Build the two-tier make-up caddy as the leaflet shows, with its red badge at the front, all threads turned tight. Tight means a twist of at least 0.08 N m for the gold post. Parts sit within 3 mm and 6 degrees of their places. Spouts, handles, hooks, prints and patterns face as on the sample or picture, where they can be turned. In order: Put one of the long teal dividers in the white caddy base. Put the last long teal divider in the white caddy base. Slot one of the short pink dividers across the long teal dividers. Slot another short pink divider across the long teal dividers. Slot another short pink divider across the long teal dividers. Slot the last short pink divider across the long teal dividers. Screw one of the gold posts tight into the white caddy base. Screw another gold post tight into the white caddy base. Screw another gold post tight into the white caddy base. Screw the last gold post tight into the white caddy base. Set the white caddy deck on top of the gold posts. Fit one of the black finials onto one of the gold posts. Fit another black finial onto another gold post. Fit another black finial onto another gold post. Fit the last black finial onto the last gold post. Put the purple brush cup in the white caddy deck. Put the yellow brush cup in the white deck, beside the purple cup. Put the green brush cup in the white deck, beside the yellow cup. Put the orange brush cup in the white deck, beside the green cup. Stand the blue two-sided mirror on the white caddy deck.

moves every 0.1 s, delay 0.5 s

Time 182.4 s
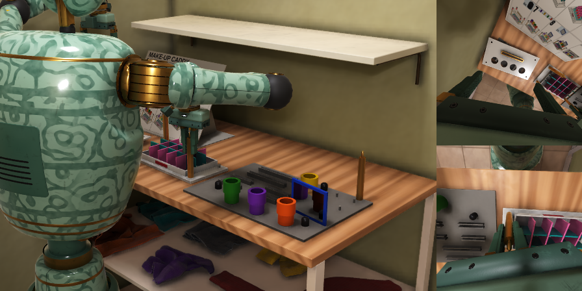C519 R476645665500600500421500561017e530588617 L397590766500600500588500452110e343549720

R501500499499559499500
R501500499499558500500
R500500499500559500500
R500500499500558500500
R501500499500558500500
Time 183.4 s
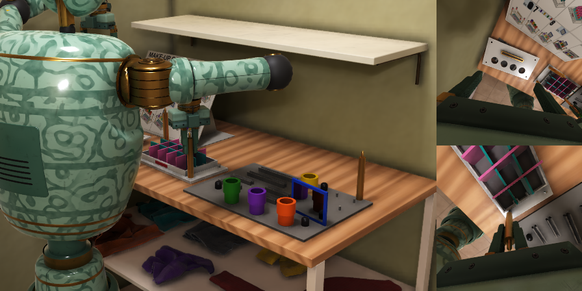C519 R476645665500600500597500525017e530576620 L397590766500600500588500452110e343549720

R500500499500512500500
hold
hold
R500500499500499500510
R500500499500499500507
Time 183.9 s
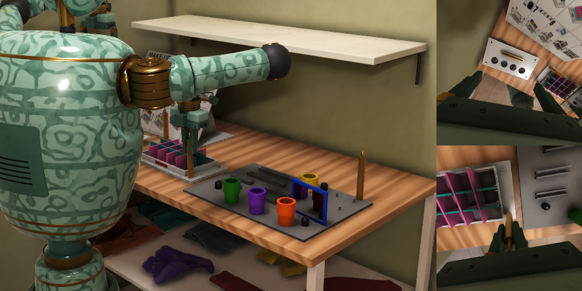C519 R476645665500600500567500426017e530570621 L397590766500600500588500452110e343549720

hold
hold
hold
hold
hold
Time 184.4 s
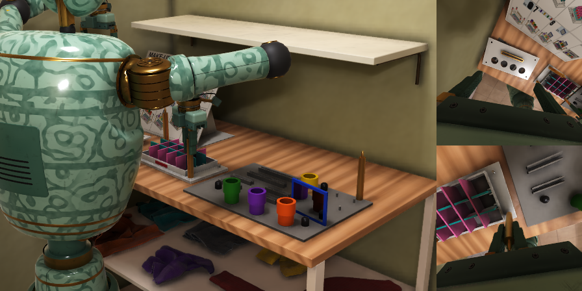C519 R476645665500600500559500419017e529569621 L397590766500600500588500452110e343549720

hold
R500499500500496500500
R500499500500476500500
R500499500500453500500
R500500499500444500500
R500500499500442500500
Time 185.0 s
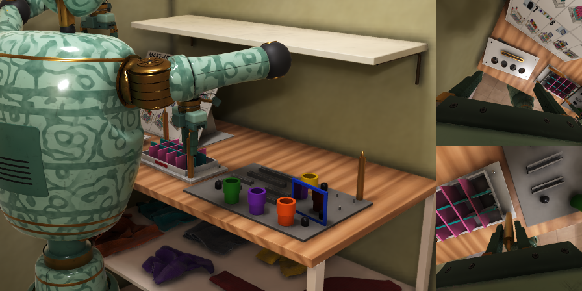C519 R476645665500600500559500419024e530570621 L397590766500600500588500452110e343549720

R500500500500441500500
R499500500500441500500
R499500499500442500500
R500499499500442500500e501514497
R500499500500441500500
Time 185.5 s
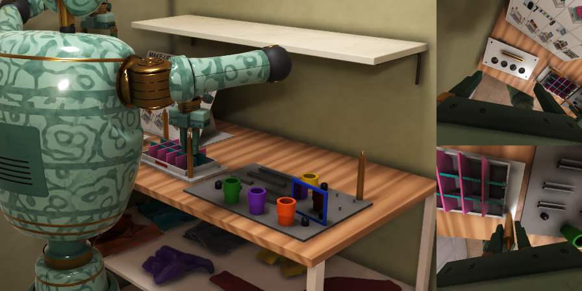C519 R476645665500600500594500466024e530572620 L397590766500600500588500452110e343549720

R500500500500441500500
R500500500500441500500
R500500499500442500500
R500500499500441500500
R500500500500442500500
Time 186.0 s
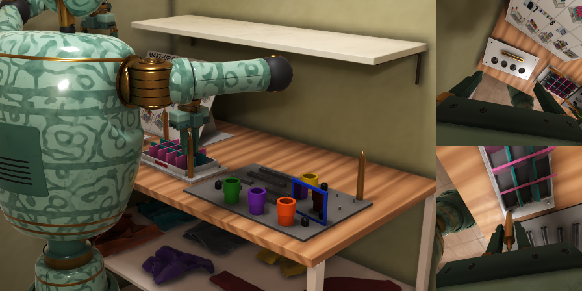C519 R476645665500600500572500569024e531579619 L397590766500600500588500452110e343549720

R499499500500442501500
R499499499500442501500
R500500499501441500500
R500500500501441500500
R500500500500441500500
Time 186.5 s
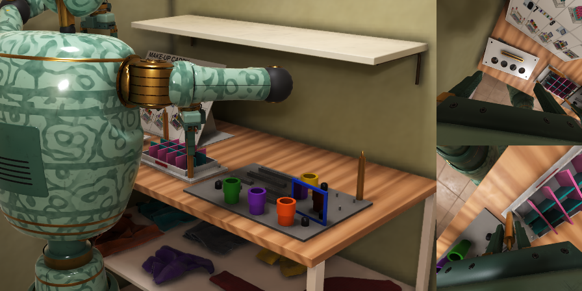C519 R476645665500600500469500595024e530585618 L397590766500600500588500452110e343549720

R500500500500442500500
R500500499500441500500e497515497
R500499499500446500487
R500499500500467500500
R499500500500488500500
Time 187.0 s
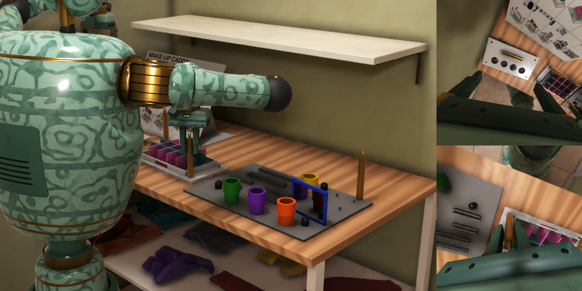C519 R476645665500600500401500514024e530590617 L397590766500600500588500452110e343549720

hold
R500500500500505500500
R500500500500525500500
R500500500500547500500
R500500500500557500500
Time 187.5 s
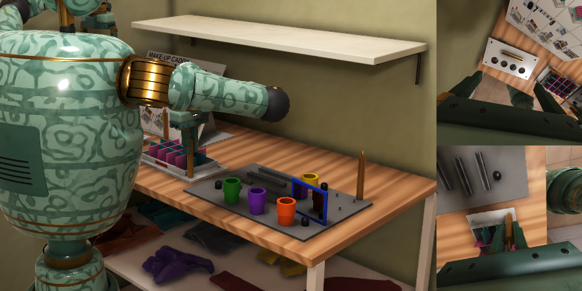C519 R476645665500600500431500427017e529596616 L397590766500600500588500452110e343549720

R500500500500559500500
R500500500500559500500
R500500500500558499500
R500500500500558499500
R501500500500559500500e500493502
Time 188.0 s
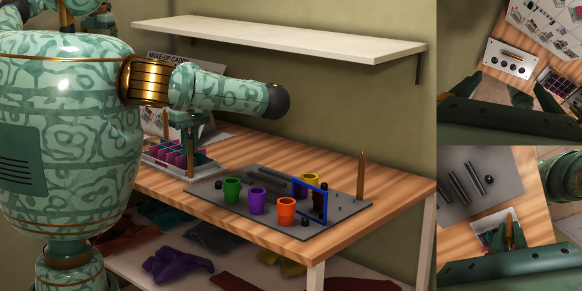C519 R476645665500600500411500455017e529594617 L397590766500600500588500452110e343549720

R501500500500560500500
R501500500500558500500
R501500500500558500500
R501500499499559500500
R501500499499559500500
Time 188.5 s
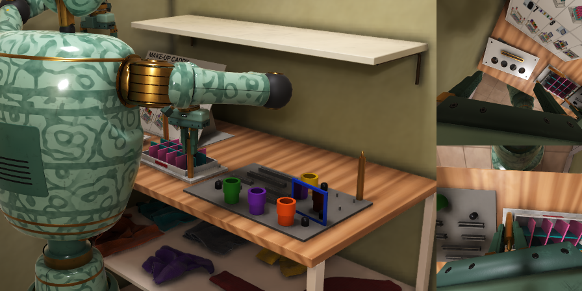C519 R476645665500600500420500560017e530587618 L397590766500600500588500452110e343549720

R501500499500559499500
R501500499500558499500
R501500499499558500500
R501500499499558500500
R501500499500559500500
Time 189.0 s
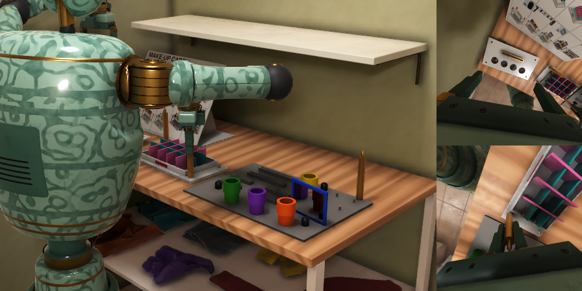C519 R475645665500600500519500598017e531582619 L397590766500600500588500452110e343549720

R500500498500558499500
R500500498500557499500
R500500498500559500500
R500500498500555500500
R500500499499534500500
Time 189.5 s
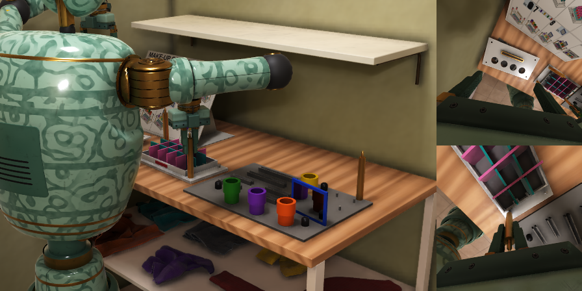C519 R476645665500600500597500525017e530576620 L397590766500600500588500452110e343549720

hold
hold
hold
R500500499500500500510
R500500499500500500507
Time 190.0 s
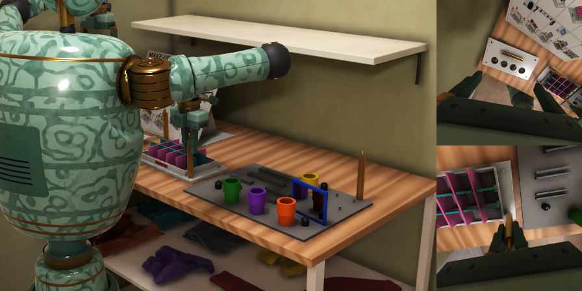C519 R476645665500600501567500426017e530570621 L397590766500600500588500452110e343549720

R500500499
hold
R500500499500487500500
R500500499500465500500e501510499
R500499500500451500500
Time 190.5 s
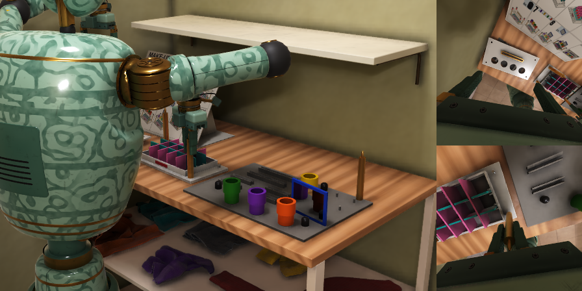C519 R476645665500600500559500419028e529569621 L397590766500600500588500452110e343549720

R500499500500445500500
R499499500500444500500
R499500499500445500500
R500500499500446500500
R500500500500445500500
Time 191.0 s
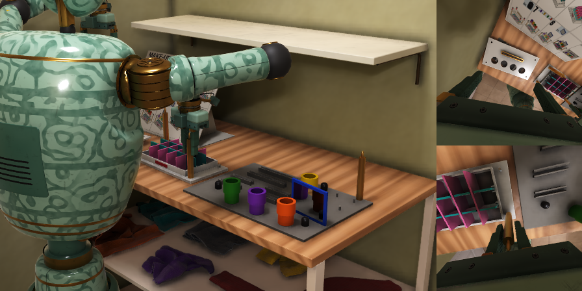C519 R476645665500600500577500436024e530571621 L397590766500600500588500452110e343549720

R500499500500444500500
R500499500500446500500
R499500499500445500500
R500500500500445500500
R500500500500445500500
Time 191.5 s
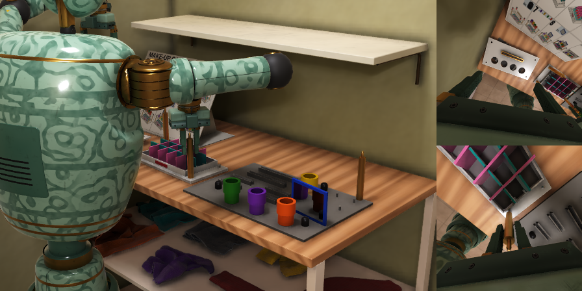C519 R476645665500600500594500534024e530576620 L397590766500600500588500452110e343550720

R500500499500445500500
R500500499500445500500
R500500499500445501500e498514497
R499499500500445501500
R500499500500445500500
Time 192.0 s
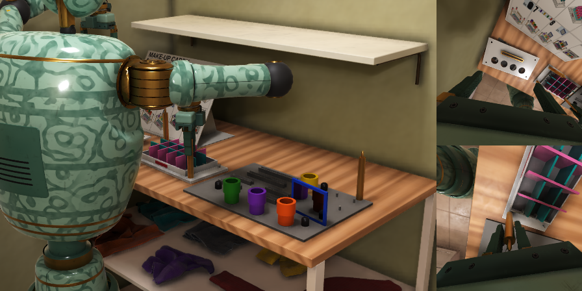C519 R476645665500600500516500599024e531582619 L397590766500600500588500452110e343550720

R500500500501445500500
R500500500501444500500
R500500499500444500500
R499500499500444500500
R499500500500445500500
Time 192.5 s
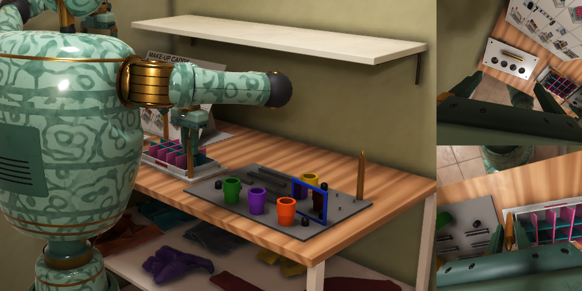C519 R476645665500600500423500563024e530588618 L397590766500600500588500452110e343549720

R500499500500445500500
R500499499500458500476
R500500499500480500500
hold
hold
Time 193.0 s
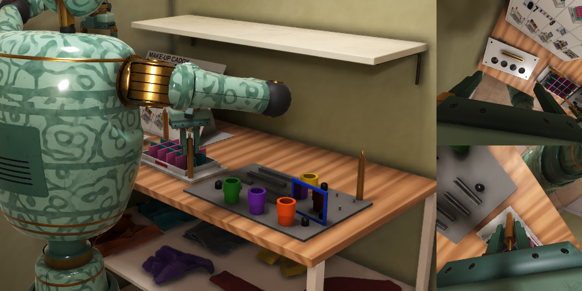C519 R476645665500600500407500464024e529594617 L397590766500600500588500452110e343549720

hold
hold
hold
hold
R500499500500512500500e500501500
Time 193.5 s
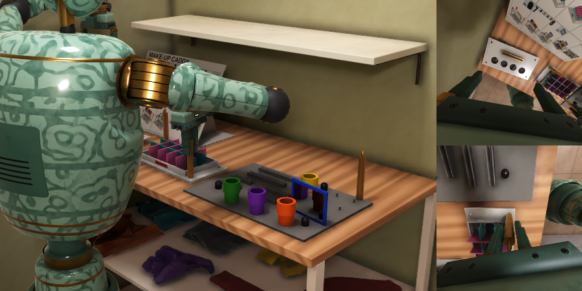C519 R476645665500600500444500417024e529597616 L397590766500600500588500452110e343549720

R500499500500534500500
R500499500500548500500
R500499500500552500500
R500499500500553500500
R500499500500554500500
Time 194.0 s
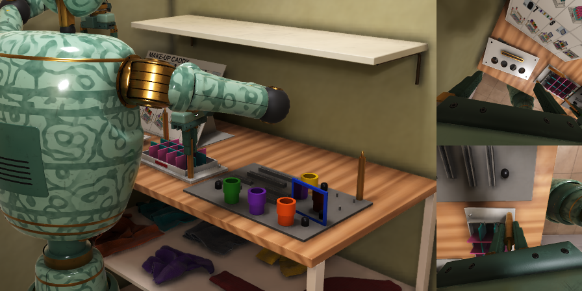C519 R476645665500600500441500419017e529597616 L397590766500600500588500452110e343549720

R500499500500554500500
R500499500500554499500
R500499500500554499500
R501499500500553500500
R501499500500553500500
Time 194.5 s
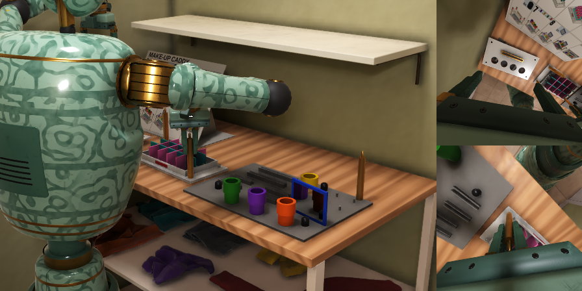C519 R476645665500600500400500497017e530592617 L397590766500600500588500452110e343549720

R501499500500553499500
R501499500500553499500e500493502
R501499499500554499500
R501499499500553499500
R501499499499553500500
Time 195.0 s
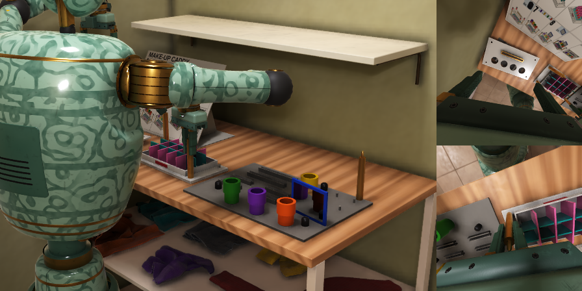C519 R475645665500600500446500584017e530586618 L397590766500600500588500452110e343549720

R501499499499554500500
R501499499499553499500
R501499499499554499500
R501499498500554500500
R501499498500553500500
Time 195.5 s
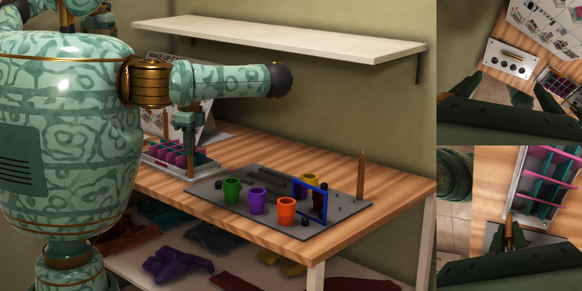C519 R475645665500600500543500590017e531582619 L397590766500600500588500452110e343549720

R500499498499553500500
R500499498499548500500
R500499499500537500500
R500499499500524499500
R501499499500511500500
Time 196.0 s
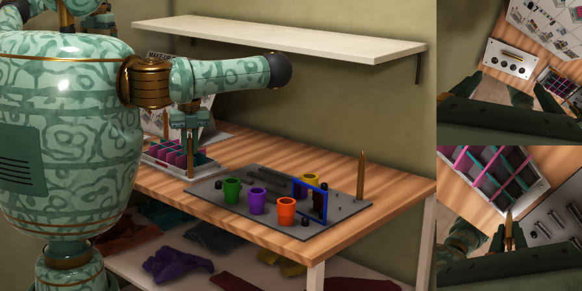C519 R476645665500600501600500510017e530576620 L397590766500600500588500452110e343549720

hold
hold
hold
R501500500500507499500
R501500500500515499500
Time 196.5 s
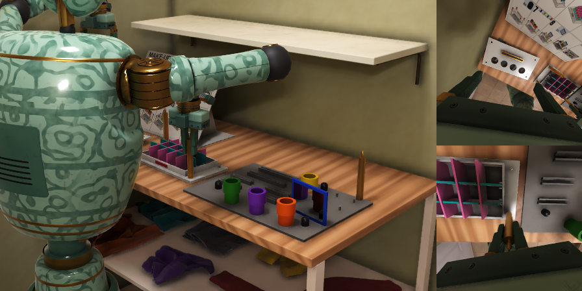C519 R476645665500600500584500445017e530571621 L397590766500600500588500452110e343549720

R501500499500518500500
R500500499500517500500
R500499499500511500500
R500499499500504500500
hold
hold
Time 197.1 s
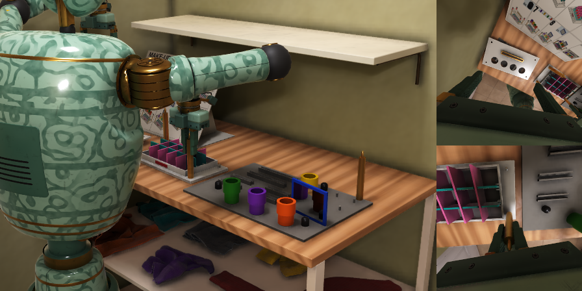C519 R476645665500600500576500435017e530571621 L397590766500600500588500452110e343549720

R501499499500500499512
hold
hold
R499500500
hold
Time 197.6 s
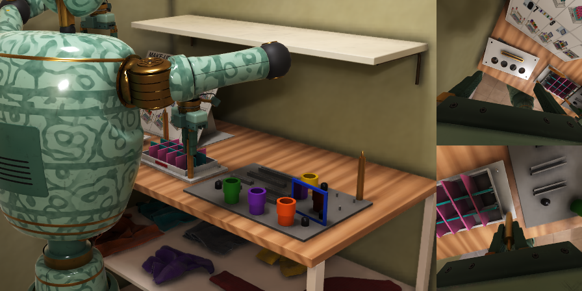C519 R476645665500600500565500424017e529570621 L397590766500600500588500452110e343549720

hold
hold
R500491499
R500480499
R500470499
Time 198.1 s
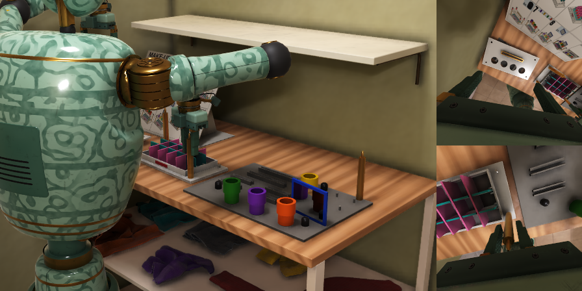C519 R476645665501600500565500424029e529570621 L397590766500600500588500452110e343549720

R500464500
R503467499500498500500
R508474498500495500500e503492488
R519483496499488500500e508502481
R531491493499481501505e512508470
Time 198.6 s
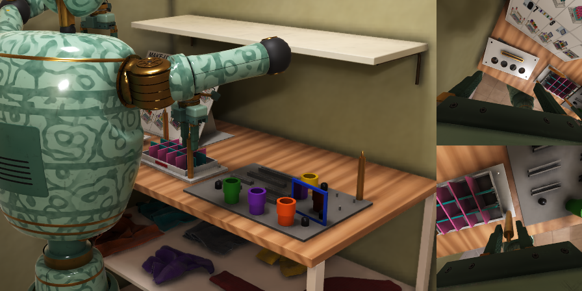C519 R476639665500600500565500424029e529567621 L397590766500600500588500452110e343549720

R541500489500476501500e513514462
R546508484500472500500
R547511483500470499500
R548512483500470499500
R549512483500470500500
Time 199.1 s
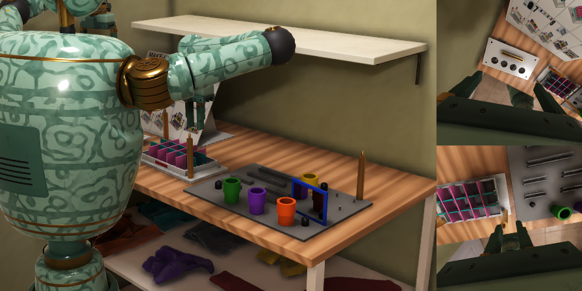C519 R482625664500600500575500433032e531560614 L397590766500600500588500452110e343549720

R548512482500470500500
R549512482500469499500
R548512482500469499500
R547512482499470499500
R547511482500470499500
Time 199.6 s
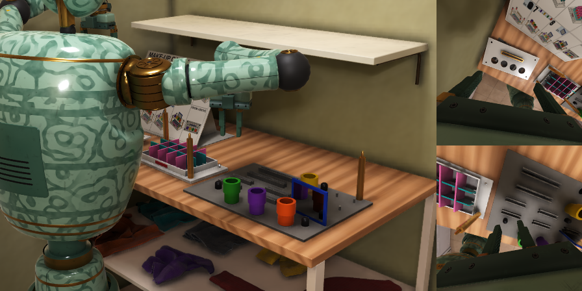C519 R507630655499600500598501481034e536570591 L397590766500600500588500452110e343549720

R548511482500469499500
R548511482500469499500
R547512482500470500500
R548512481501469500500
R547512481501469499500
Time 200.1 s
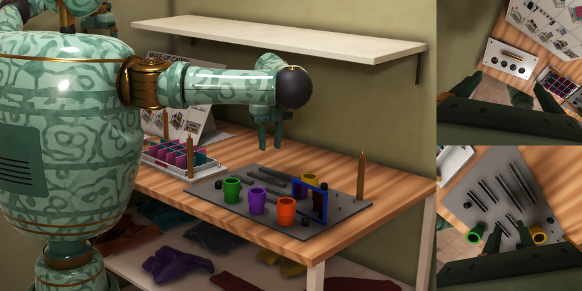C519 R534636645499600500592501538034e535576574 L397590766500600500588500452110e343549720

R546512481500470499500
R542512483500472499500
R537512486501475499500e502501508
R527509490501482499500e502499508
R518505493501488499500
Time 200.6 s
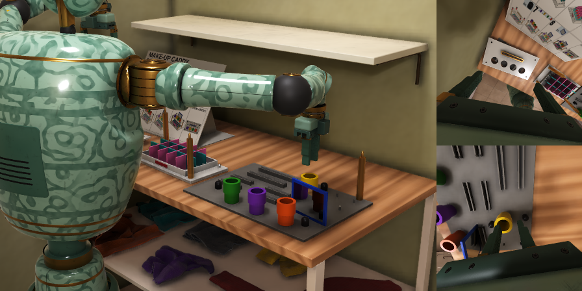C519 R560643634499600500556501583034e534578568 L397590766500600500588500452110e343549720

R509502497500494499500
R502500500500498499500
hold
hold
R505500500
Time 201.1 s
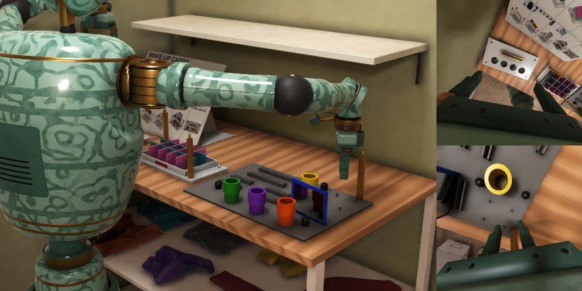C519 R580649626499600501515500599034e535579571 L397590766500600500588500452110e343549720

R511501500
R515502500
R517502499
R514501498
R510501498
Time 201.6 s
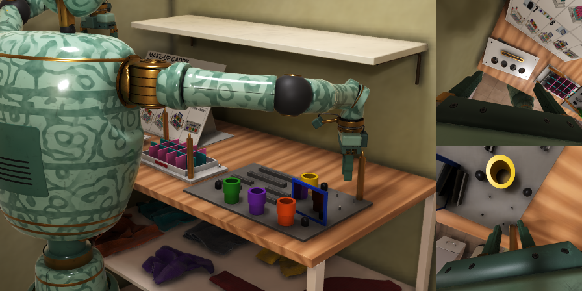C519 R581649625500600501511499599034e535579571 L397590766500600500588500452110e343549720

hold
hold
R500499500
R500499500501500500466
hold
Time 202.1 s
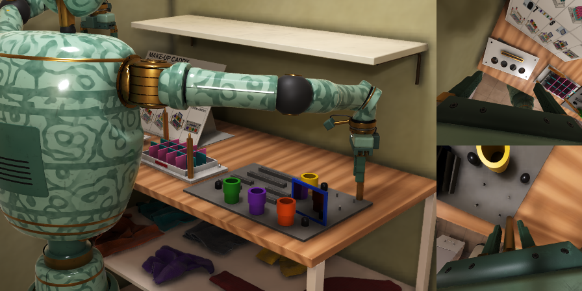C519 R589650625500600501512499599034e536580577 L397590766500600500588500452110e343549720

hold
hold
hold
hold
R498494500500499499500
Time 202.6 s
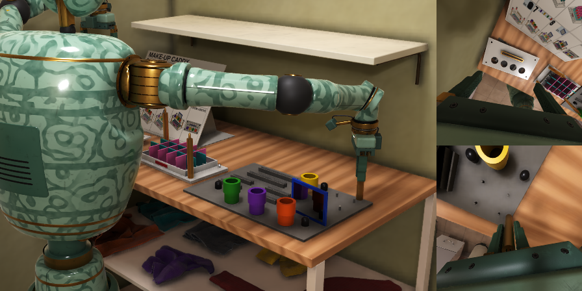C519 R590650625500600501511499599018e536581578 L397590766500600500588500452110e343549720

R496488500500497498500
R489487501501493497500
R481488504503488496500
R476488507503485495500
R475489510503484496500
R475490514503482497500
R476490516502482498500
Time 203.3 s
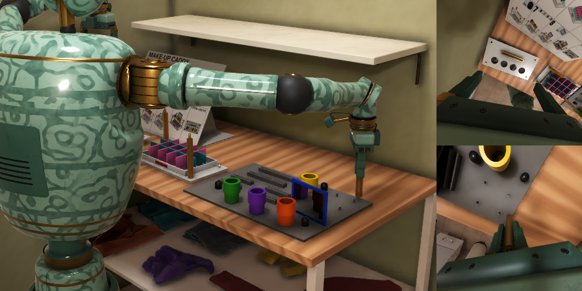C519 R589647625502600501508498600017e536580576 L397590766500600500588500452110e343549720

R476492517501482499500
R475494518501482500500
R474496519500482501500
R474497519499482501500
R475499519499482501500
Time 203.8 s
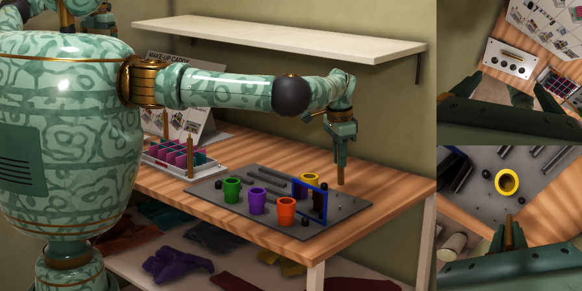C519 R576641631509599509477494597017e533578566 L397590766500600500588500452110e343549720

R475500519499481501500
R474500519498482501500
R473500520498482501500
R474501520498482501500e504498520
R474501519498482501500
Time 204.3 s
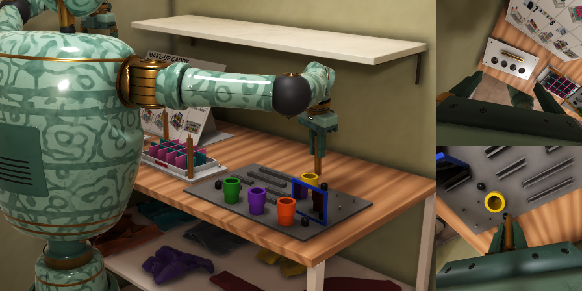C519 R562639641506599511446494584017e534578567 L397590766500600500588500452110e343549720

R474500518498482500500
R472501517498482500500
R473501516499482500500
R473500516499482500500
R472500516499482500500
